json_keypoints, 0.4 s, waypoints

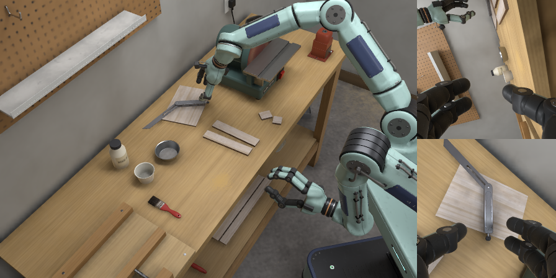R 647 -648 125, 34 -30 -89, -20 -95 24, 56, tips 0 -40 177, 15 38 178, -15 38 178. L 497 -168 97, 77 -64 4, 19 17 -97, 45, tips 0 34 176, 15 -33 178, -15 -33 178. Camera 804 593 1227, -9 -66 -75, -98 18 -4
{"right": {"points": [606.5, -612.6, 232.0, 654.5, -612.5, 115.7, 639.6, -684.3, 134.0], "thumb": [0.0, -40.0, 177.0], "index": [15.2, 38.1, 178.3], "middle": [-15.2, 37.9, 178.1]}, "left": {"points": [404.8, -90.8, 92.1, 502.9, -162.3, 65.5, 490.8, -173.0, 128.1], "thumb": [0.0, 34.4, 176.4], "index": [15.2, -32.7, 178.0], "middle": [-15.2, -32.8, 178.2]}}

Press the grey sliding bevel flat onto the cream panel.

{"right": {"points": [600.1, -608.9, 234.9, 650.1, -609.9, 119.5, 635.0, -681.2, 138.1], "thumb": [0.0, -39.7, 177.0], "index": [15.2, 38.5, 178.2]}, "left": {"points": [405.3, -91.2, 91.9, 503.5, -162.6, 64.9, 491.3, -173.4, 127.9], "thumb": [0.0, 34.3, 176.4], "index": [15.2, -32.7, 177.9], "middle": [-15.2, -33.4, 178.1]}}
